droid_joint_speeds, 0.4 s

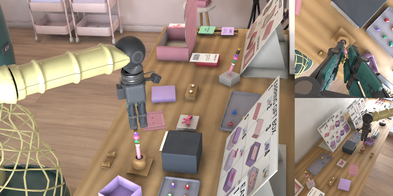R joints 105 54 74 99 98 85 23, 767 -319 183, 0 0 -100, 36 -93 0, 12. Torso joints 606. Camera 1055 -1343 945, -20 82 -54, 98 19 -8

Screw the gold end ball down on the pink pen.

[0.02, 0.00, -0.02, -0.01, 0.00, 0.00, 0.98, 0.91, 0.000]
